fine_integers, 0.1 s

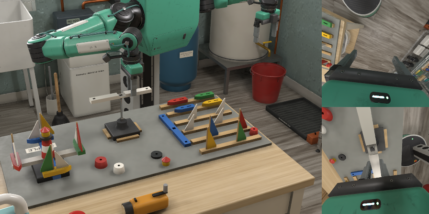R 429 -438 1022, 0 0 -100, -97 25 0, 25. L 470 261 1095, 0 1 -100, 0 100 1, 110. Base. Camera 1748 -1349 1833, -68 55 -48, 62 78 1
42934,-43753,102241,19284,-24788,64,2497,47048,26103,109456,3,-31386,-103,11000,0,0,0

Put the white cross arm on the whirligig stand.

42910,-43744,100046,19296,-24791,90,41,47030,26097,109465,2,-31385,-107,11000,-2,-2,1
